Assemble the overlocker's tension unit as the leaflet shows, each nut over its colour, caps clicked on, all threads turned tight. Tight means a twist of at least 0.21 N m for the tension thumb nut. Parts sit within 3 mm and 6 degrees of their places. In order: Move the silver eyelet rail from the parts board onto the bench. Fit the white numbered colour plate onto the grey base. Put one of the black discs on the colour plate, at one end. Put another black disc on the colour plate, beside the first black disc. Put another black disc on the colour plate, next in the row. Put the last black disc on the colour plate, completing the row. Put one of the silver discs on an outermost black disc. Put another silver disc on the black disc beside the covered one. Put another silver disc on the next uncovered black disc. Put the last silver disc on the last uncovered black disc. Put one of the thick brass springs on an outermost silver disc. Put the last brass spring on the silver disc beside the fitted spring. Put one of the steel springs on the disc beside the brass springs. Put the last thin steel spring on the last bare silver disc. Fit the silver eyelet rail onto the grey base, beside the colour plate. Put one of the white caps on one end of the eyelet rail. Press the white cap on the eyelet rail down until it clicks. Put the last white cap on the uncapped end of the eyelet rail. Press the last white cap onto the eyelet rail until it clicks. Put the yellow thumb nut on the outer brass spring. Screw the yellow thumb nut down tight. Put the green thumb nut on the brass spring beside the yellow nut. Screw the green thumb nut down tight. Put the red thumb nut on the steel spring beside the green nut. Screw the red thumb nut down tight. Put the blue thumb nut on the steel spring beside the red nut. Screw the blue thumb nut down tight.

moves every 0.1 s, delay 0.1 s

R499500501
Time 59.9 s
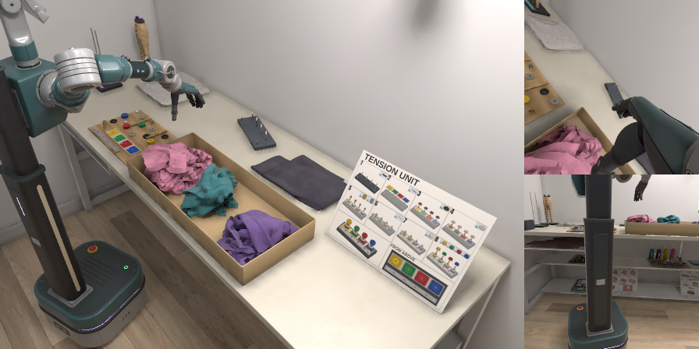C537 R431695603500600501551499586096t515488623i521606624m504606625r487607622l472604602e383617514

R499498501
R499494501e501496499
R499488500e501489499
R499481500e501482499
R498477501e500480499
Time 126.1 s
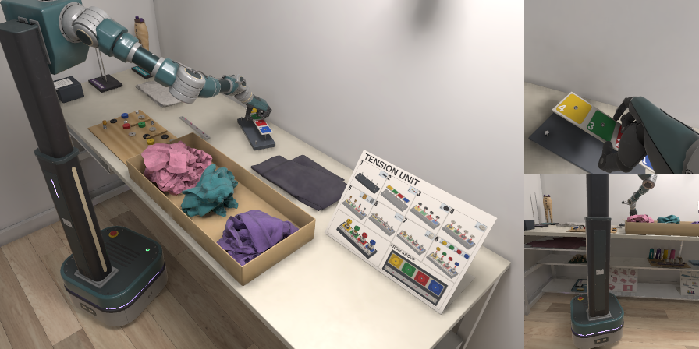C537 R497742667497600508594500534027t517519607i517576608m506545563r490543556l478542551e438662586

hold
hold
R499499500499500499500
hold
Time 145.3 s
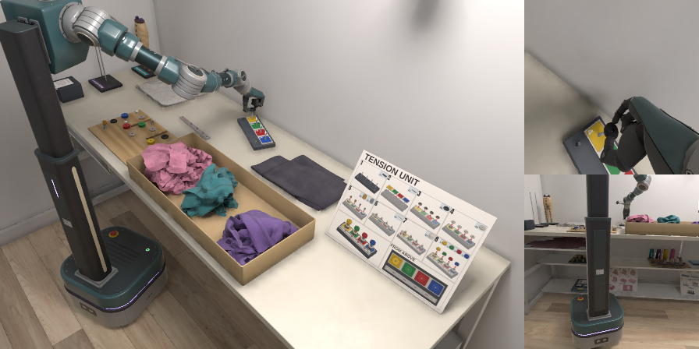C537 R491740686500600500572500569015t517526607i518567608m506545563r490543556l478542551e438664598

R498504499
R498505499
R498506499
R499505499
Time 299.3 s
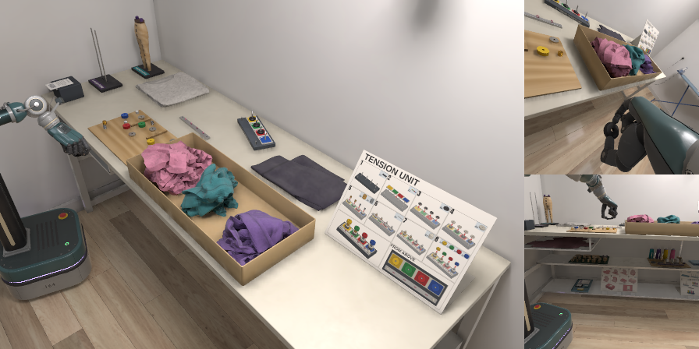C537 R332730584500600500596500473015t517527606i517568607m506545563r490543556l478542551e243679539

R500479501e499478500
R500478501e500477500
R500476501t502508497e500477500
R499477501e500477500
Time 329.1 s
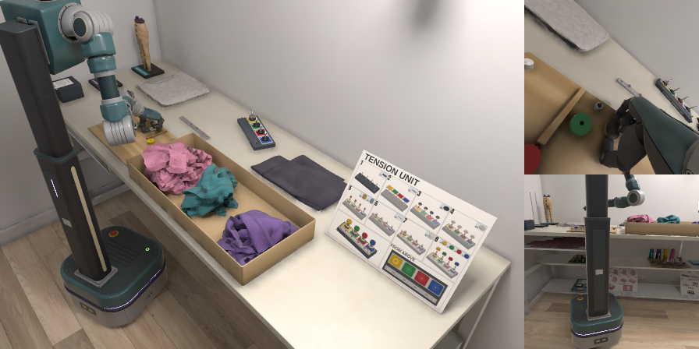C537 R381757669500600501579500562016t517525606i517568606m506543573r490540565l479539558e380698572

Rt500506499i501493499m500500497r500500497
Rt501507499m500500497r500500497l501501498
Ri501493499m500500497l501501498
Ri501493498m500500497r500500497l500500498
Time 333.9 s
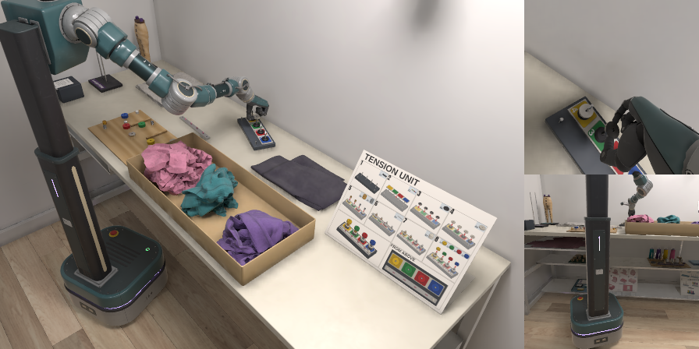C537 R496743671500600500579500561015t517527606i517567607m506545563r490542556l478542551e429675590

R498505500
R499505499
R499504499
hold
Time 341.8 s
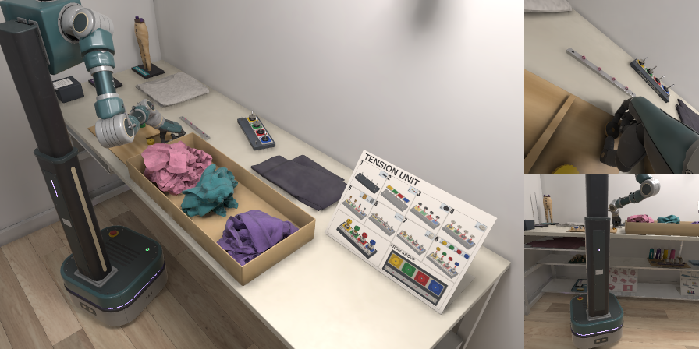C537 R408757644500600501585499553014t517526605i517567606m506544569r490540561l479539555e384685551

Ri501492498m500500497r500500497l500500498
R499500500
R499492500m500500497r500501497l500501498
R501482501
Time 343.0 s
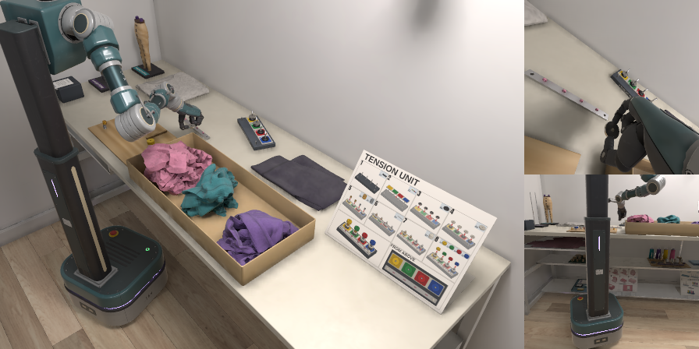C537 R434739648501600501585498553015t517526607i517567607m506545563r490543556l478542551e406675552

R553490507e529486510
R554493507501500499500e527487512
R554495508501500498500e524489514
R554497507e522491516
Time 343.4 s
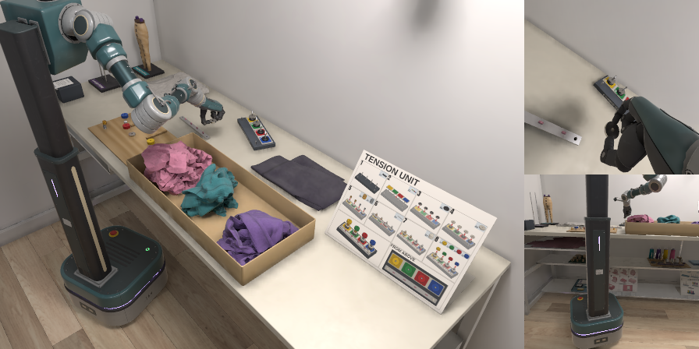C537 R456735651503600502585496553015t517526607i517567607m506545563r490543556l478542551e417670557

R554499507501500498500e521493518
R554499507
R554499507
R553499506501501498500
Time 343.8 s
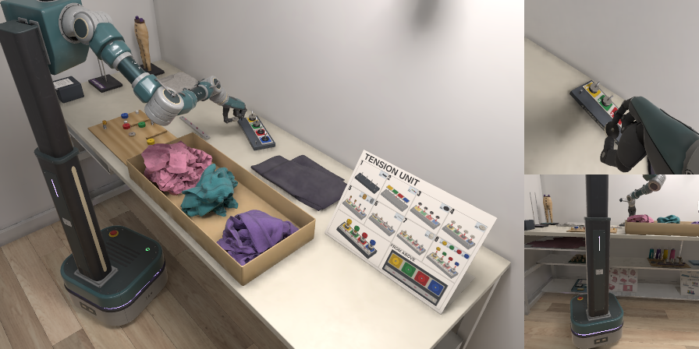C537 R479735654505600503585495553015t517526607i517567607m506545563r490543556l478542551e425668566

R547501505
R539504505501500498500
R526507503
R514509502
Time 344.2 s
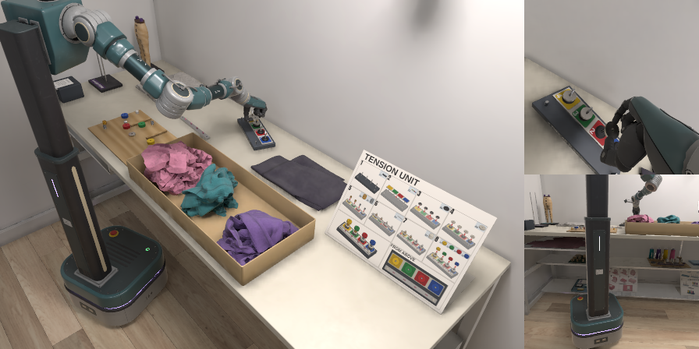C537 R498736656506600504585493553015t517526607i517567607m506545563r490543556l478542551e430668575

R504507500
hold
hold
hold
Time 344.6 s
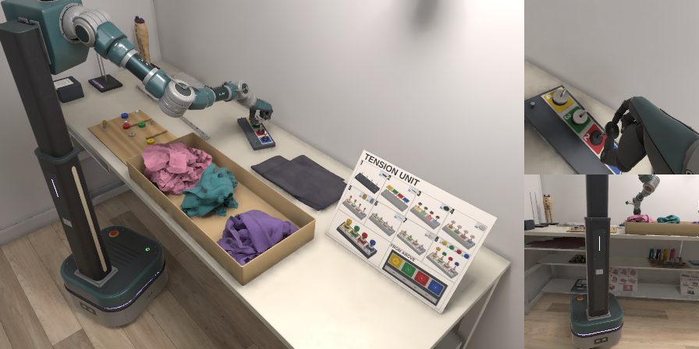C537 R501739657507600504585492553015t517526607i517567607m506545563r490543556l478542551e430669576

hold
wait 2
R498501500
R498502501
R498503501
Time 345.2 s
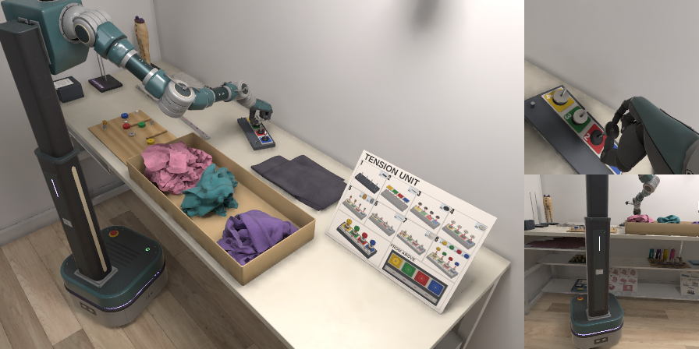C537 R501739657507600504585492553015t517526607i517567607m506545563r490543556l478542551e429670577

R498503501
R498503500
R498503500
R498504499
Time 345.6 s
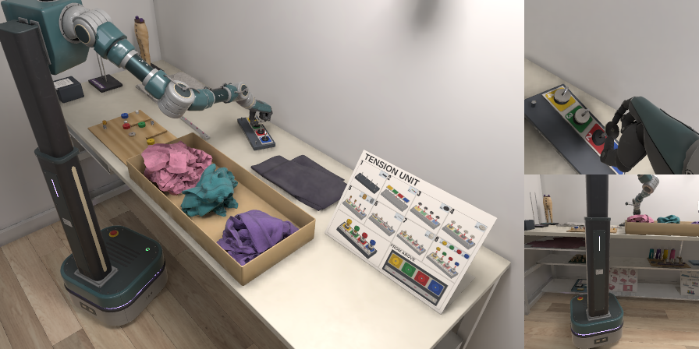C537 R501741657507600504585492553015t517526607i517567607m506545563r490543556l478542551e429671578

R498505499
R499506499
R499505500
R499504500
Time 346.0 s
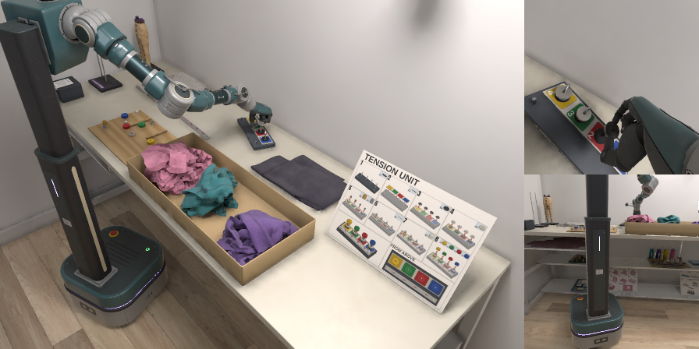C537 R501744657507600504585492553014t517526606i517566607m506545563r490543556l478542551e428672579

R498505500
R498505500
R499504499
R499502499
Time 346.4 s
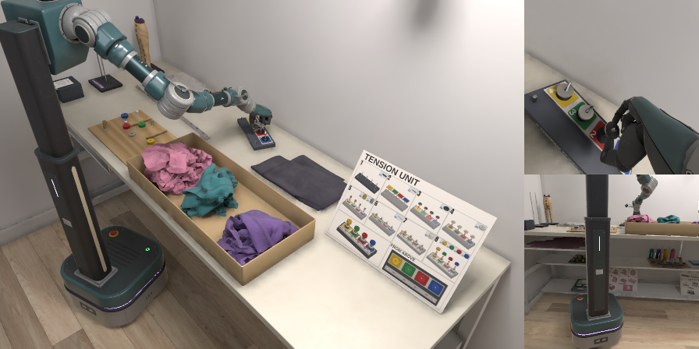C537 R501745657507600504585492553014t517526606i517566607m506545563r490543556l478542551e428673579

hold
hold
hold
R498499499
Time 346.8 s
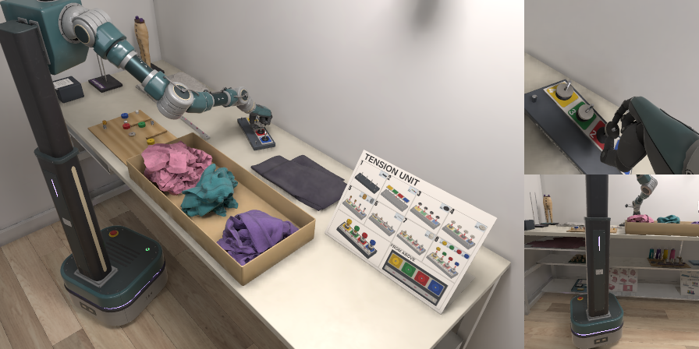C537 R501746657507600504585492553014t517526606i517566607m506545563r490543556l478542551e428673580

R498497499
R498498499
R498500499
R498501499
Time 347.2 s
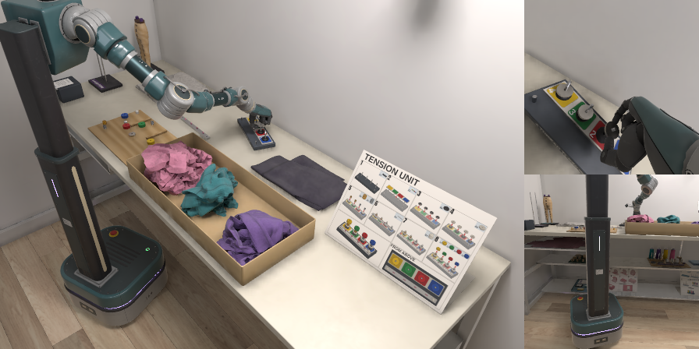C537 R501745657507600504585492553014t517526606i517566607m506545563r490543556l478542551e428673579

R498503499
hold
hold
hold
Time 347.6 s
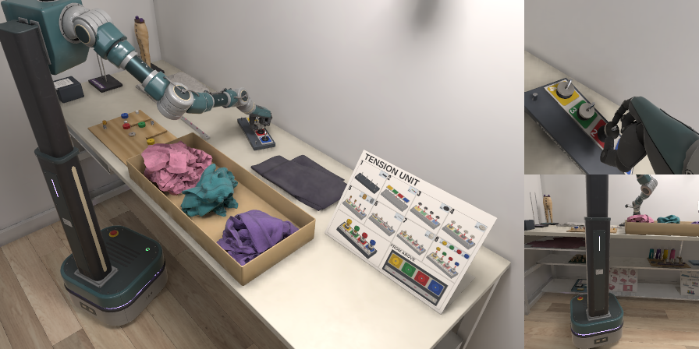C537 R500746657507600504585492553015t517526607i517566607m506545563r490543556l478542551e428673579

hold
hold
R498498500
hold
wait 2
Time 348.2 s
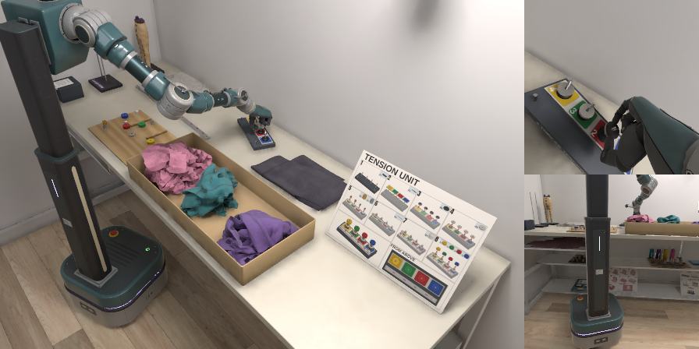C537 R500746657507600504585492553015t517526607i517567607m506545563r490543556l478542551e428673579

R498502499
R498506499
R498509500
R498509500t500505498i501494498
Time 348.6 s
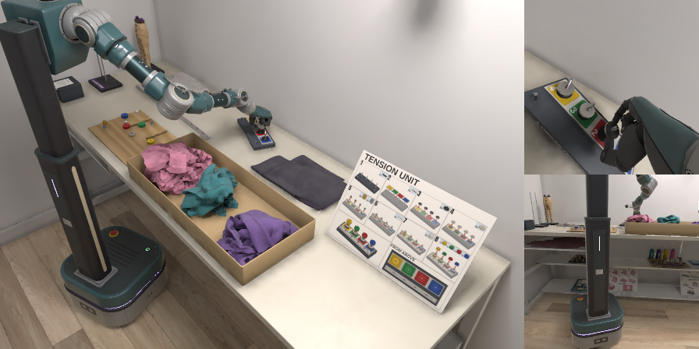C537 R500748657507600504585492553015t517526606i517567607m506545563r490543556l478542551e427674580

Rt500502499i500498499
Rt500499500i500501500
Rt500498500i500501500
Rt500497500i500501500
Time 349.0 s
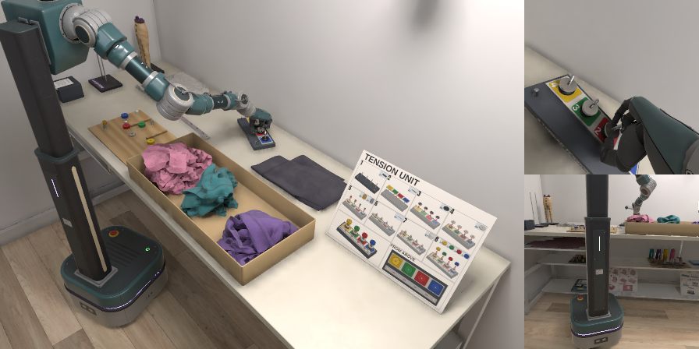C537 R500750657507600504585492553016t517526607i517568608m506545563r490543556l478542551e427675581

Rt500497500i500502499
hold
Rt500499500m500500501r500499501l500500501
R499499499m500499506r500498503l501498503
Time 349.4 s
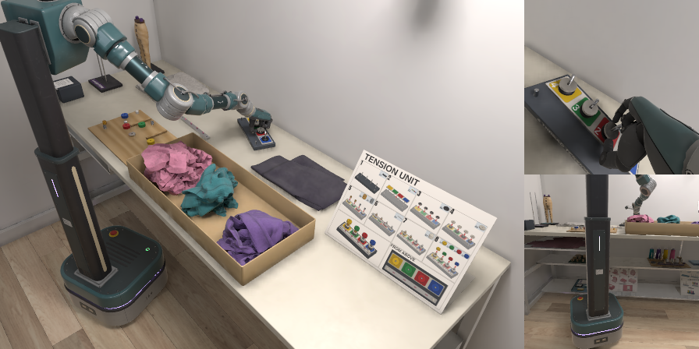C537 R500750657507600504585492553020t517522607i517570607m506545563r490543556l478542551e427675581

Ri500500501m500498507r500496505l501497504
Rm500499507r500498506l500499504
R498498500m500500506l500499502
R498496500t500498500i500502500l500500502
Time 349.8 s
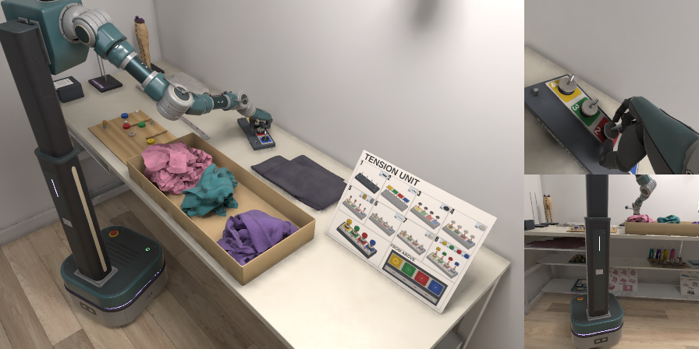C537 R500750657507600504585492553020t517522607i517570608m506543570r490540562l478540555e427675581

R498488500r500500502
R497479500m500500501r500500502l500500502
R492470500m500500501r500500502
R483468499500499501500r500500502l500500502
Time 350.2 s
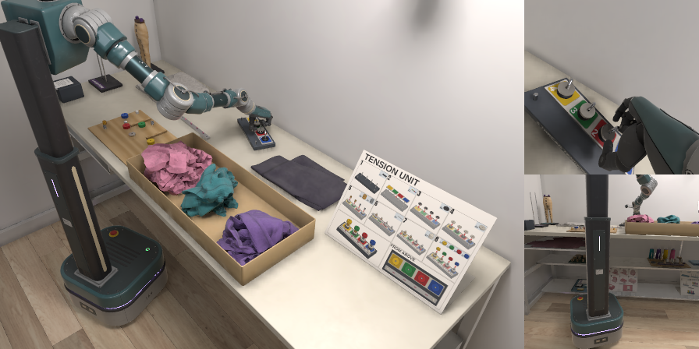C537 R500744657507600504585492553023t517521607i517572608m506543574r490540564l478539557e428672577

R468473500500498501500
R455482500500498501500l501500501
R445491501499498501500
R442497501499498501500
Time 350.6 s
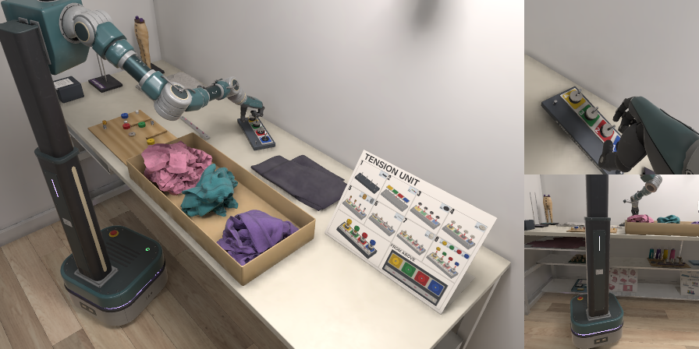C537 R486735657506600504584493554023t517520607i517572608m506543574r490540566l478539559e425669567

R440500501499497501500
R441500500500497501500e484505484
R441500500500497501500e484506486
R441500500499497501500e483508489
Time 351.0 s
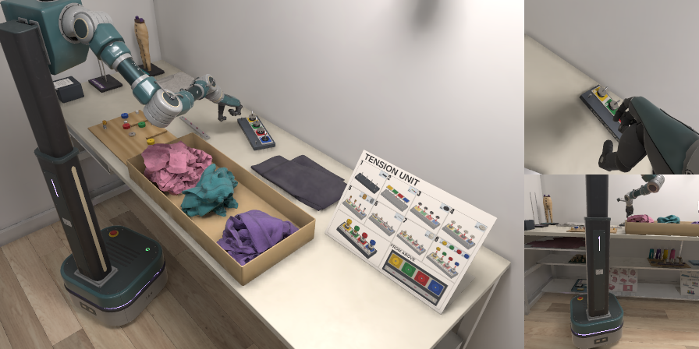C537 R463734657505600504582494558023t517520607i517572608m506543574r490540566l479539559e418672561

R440501501e481511491
R441500501499498501500e480512493
R441501500499497502500
R441501500
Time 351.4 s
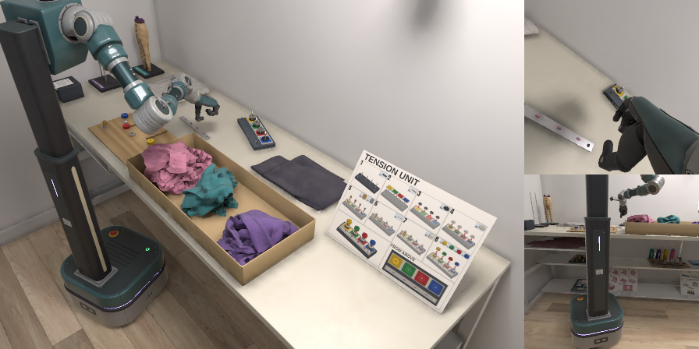C537 R439734657504600503580495560023t517520607i517572608m506543574r490540566l479539559e410677558

R441503501499497501500
R442505501499497501500
R442507501499497501500
R442508501500498501500e470514500
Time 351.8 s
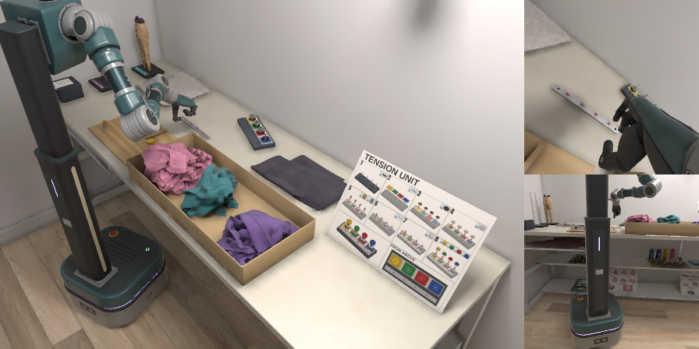C537 R415736658502600502577497563023t517520607i517572608m506543574r490540566l479539559e397685557

R442509501500498501500
R442510500499497501500
R442510500499497501500
R442509501499497501500e466510503
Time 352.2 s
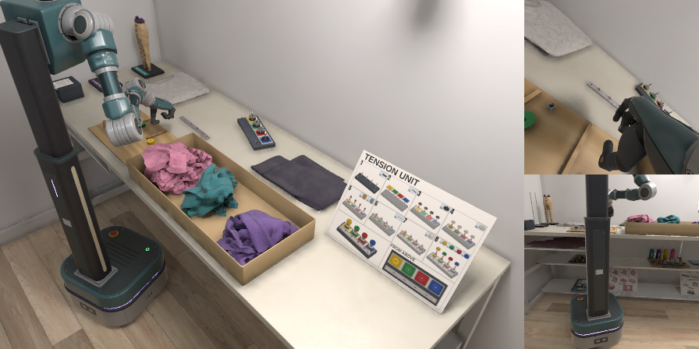C537 R391739658501600501575498566023t517520607i517572608m506543574r490540566l479539559e383690558

R442511501e467508503
R444513501499498501500e467507504
R452517501499497501500
R463521501
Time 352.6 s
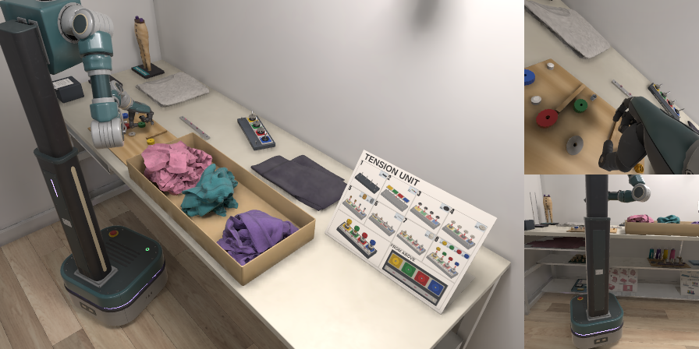C537 R368744658500600500573500568023t517520607i517572608m506543574r490540566l479539559e369693560

R478521500
R490517500
R497510500
hold
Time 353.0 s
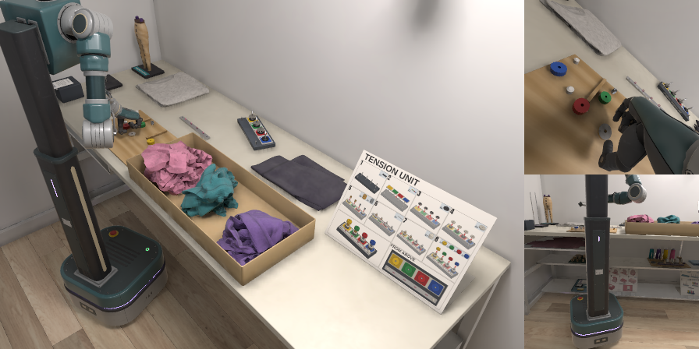C537 R360752658500600500572500569023t517520607i517572608m506543574r490540566l479539559e366694560

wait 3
R500500501
R501501502
hold
R500501501
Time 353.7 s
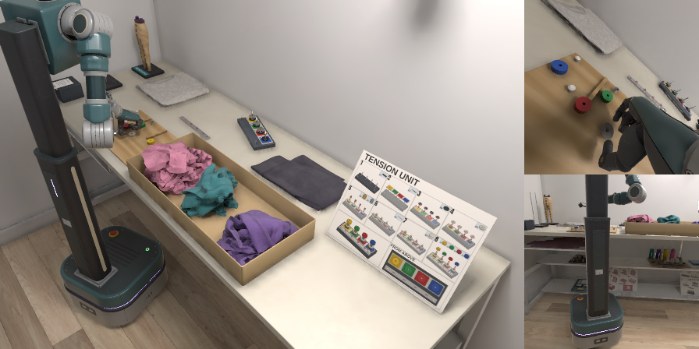C537 R361752658500600500572500569023t517520607i517572608m506543574r490540566l479539559e366694561

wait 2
R499501501
R499503502
R499504502
R499505502
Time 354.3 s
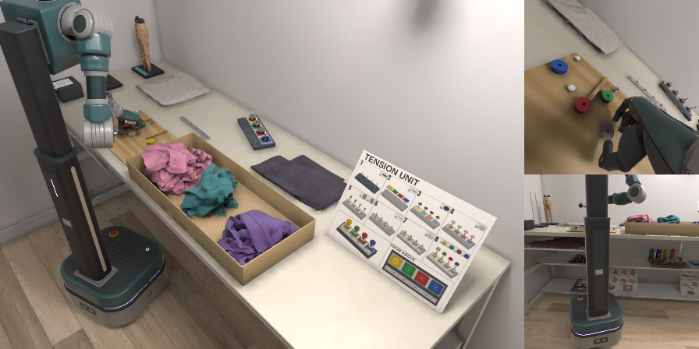C537 R361753659500600500572500569023t517520607i517572608m506543574r490540566l479539559e366694561

R499505501
R499506501
R499506500
R500506500
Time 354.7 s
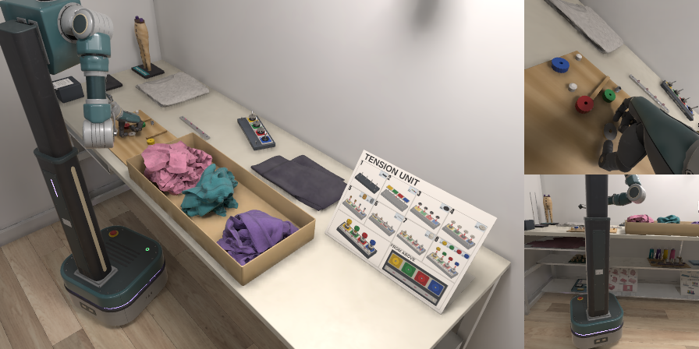C537 R361755659500600500572500569023t517520607i517572608m506543574r490540566l479539559e366694562

R500506501
R500506501
R499500500
Ri499502501
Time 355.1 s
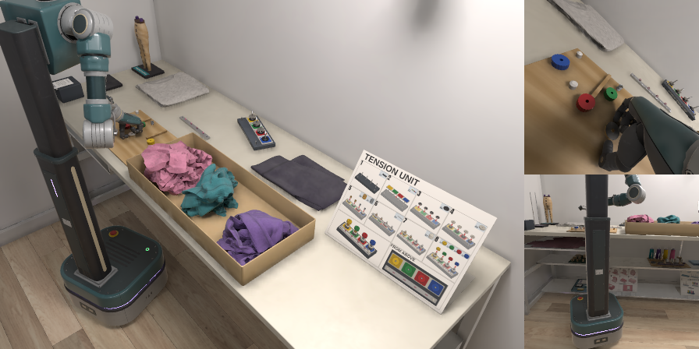C537 R361757659500600500572500569022t517521606i517572607m506543574r490540566l479539559e366694562

hold
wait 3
R499501501t500503500i500498501
R499503501t500505500i500495500
Rt500505500
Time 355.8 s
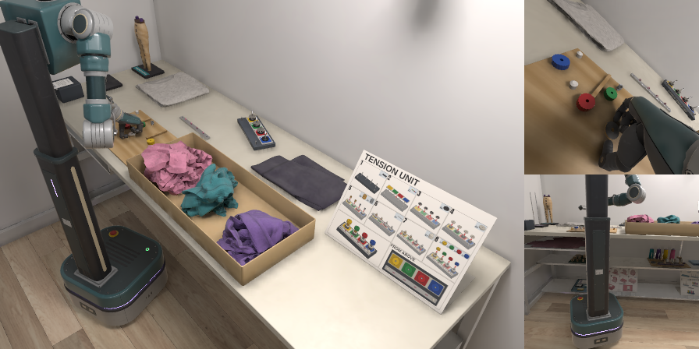C537 R361757659500600500572500569021t517522607i517572607m506543574r490540566l479539559e365694562

Ri500495500
Rt500502500i500496501
Rt500499499i500499500
Rt500502499i500497499m500500498r500500498l500500499
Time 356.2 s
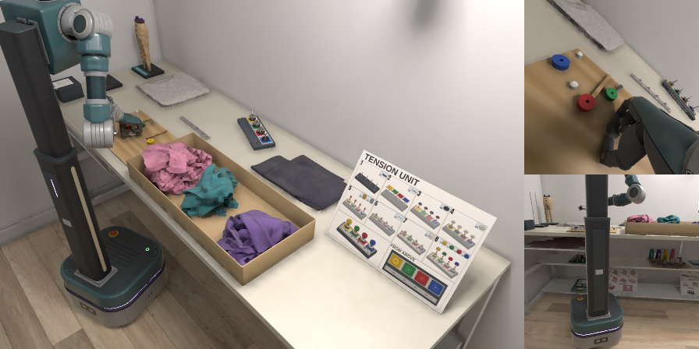C537 R361757659500600500572500569016t517525607i517568607m506543574r490540566l479539559e365694562

Rt500505498i501495498m500500497r500500497l500500497
Rt501506498i501494498m500500497
Rt501507498i501493498m500500497r500500497
Rm500500497r500500497l501501498
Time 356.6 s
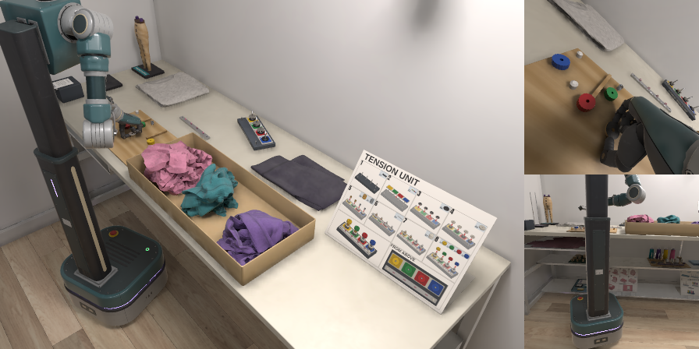C537 R361757659500600500572500569015t517526606i517567606m506543571r490540563l479539557e365694562

Ri501493499m500500497l501501498
Rm500500497r500500497l501501498
Rm500500497l500500498
R499500500m500500497r500501497l500500498
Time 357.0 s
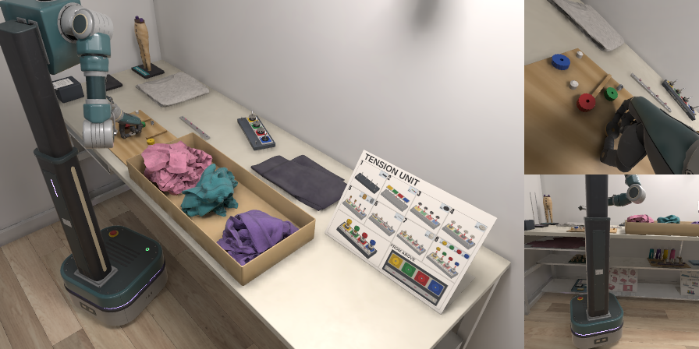C537 R361757659500600500572500569014t517526606i517567607m506543567r490540560l479541554e365694562

R500491500
R503481500t500506498m500501497l500501498
R512472500500501500500i501492497r499501498
R523470498500502500500
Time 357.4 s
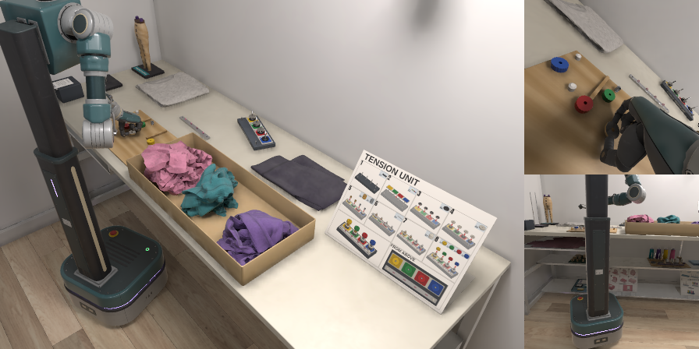C537 R362752659500600500572500569014t517527606i517567608m506544564r490541557l479541552e366694560

R537474496500503500500e523495493
R548481495500504500500r500502499e531493493
R555487495500505499500e534492494
R556490495500505499500
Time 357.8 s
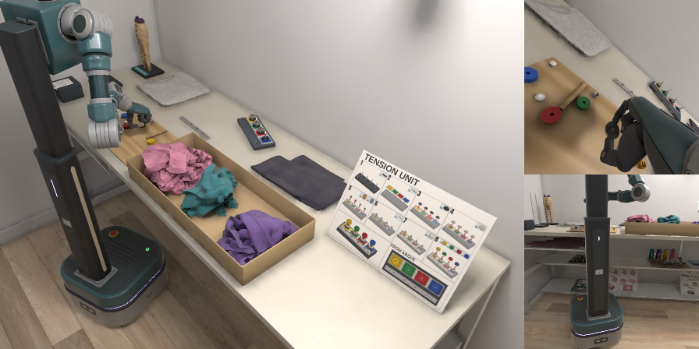C537 R378742657499600500575500566014t517527606i517567608m506544563r490542556l478541551e377691557

R555491495500505500500
R555491495500505500500
R555490494500505499500e534485495
R556490494500505499500
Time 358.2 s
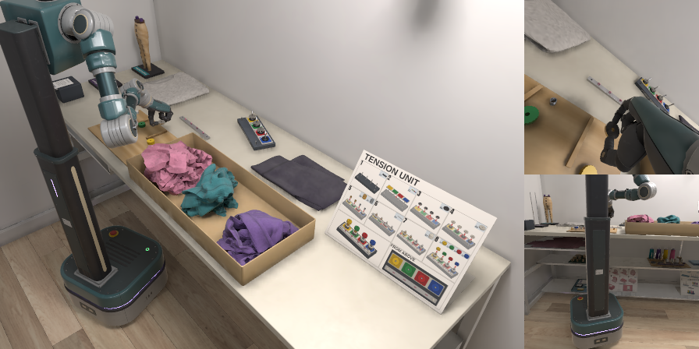C537 R401739654499600500580500560014t517527606i517567608m506544563r490543556l478541551e390686555

R556491494500504499500
R556492494500504500500
R556494494500505500500
R556496494500505499500e527483501
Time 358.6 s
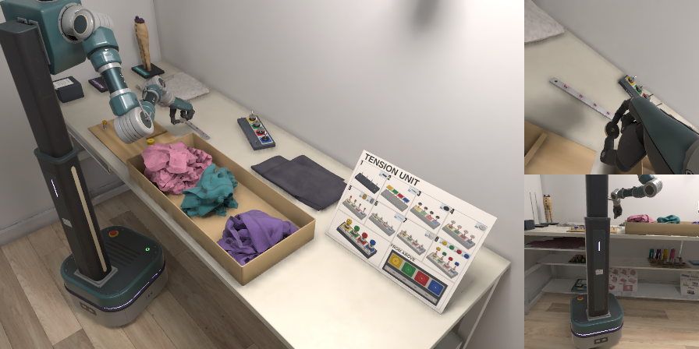C537 R425735652499600500583500555014t517527606i517567608m506544563r490543556l478541551e402679554

R556498494500505499500
R556499494500505499500
R556499494500505500500
R556499493500505500500
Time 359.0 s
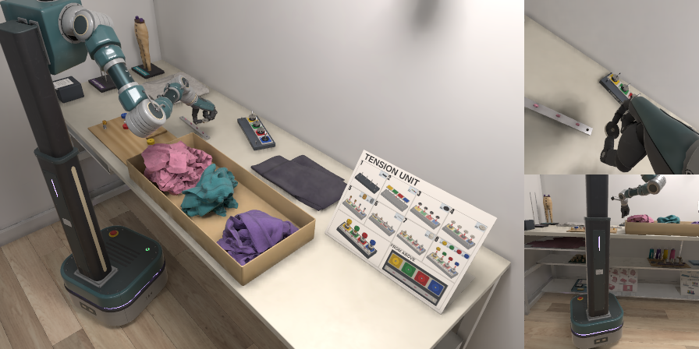C537 R448735649500600500587500549014t517527606i517567608m506544563r490543556l478541551e411674555

R556499494500505499500e521488509
R555499494500505499500
R555499494500505499500
R556499493500505499500
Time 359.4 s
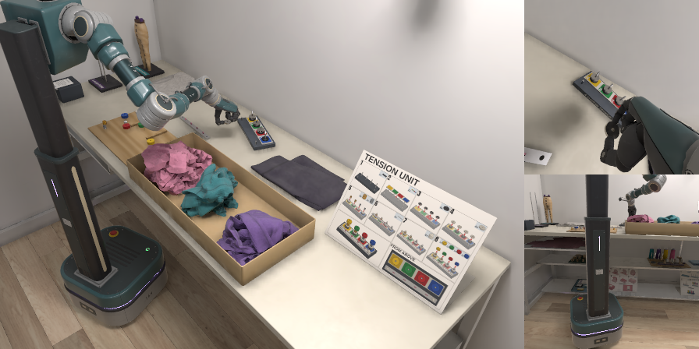C537 R472735647500600500590500543014t517527606i517567608m506544563r490543556l478541551e419670560

R556499493500505499500
R555499493500505500500
R549502494500504500500
R541504494500503499500
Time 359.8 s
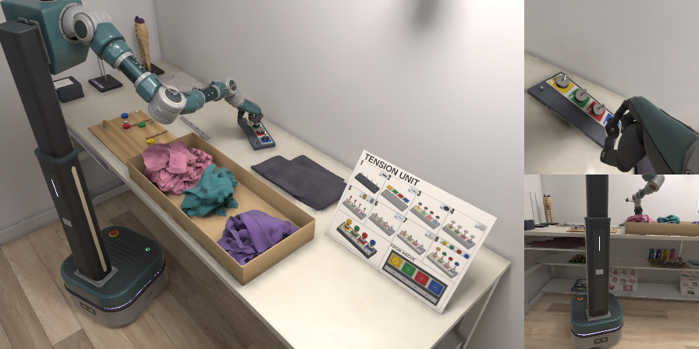C537 R495735644499600500593501537014t517527606i517567608m506544563r490543556l478541551e426668568

R526507496500502499500
R513509498
R504506499
hold
